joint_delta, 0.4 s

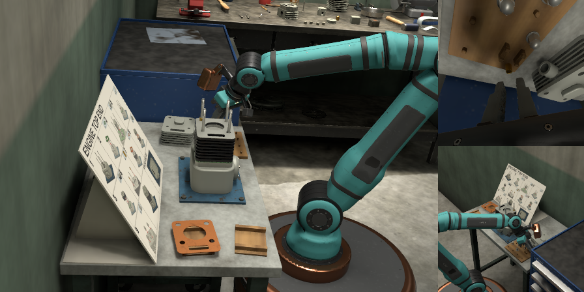R joints 20 -31 138 -21 49 44, 384 -180 60, 30 -40 -87, 80 60 0, 17. Camera 665 1305 728, -17 -88 -45, -98 15 9

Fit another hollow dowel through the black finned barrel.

R479519498450524628500
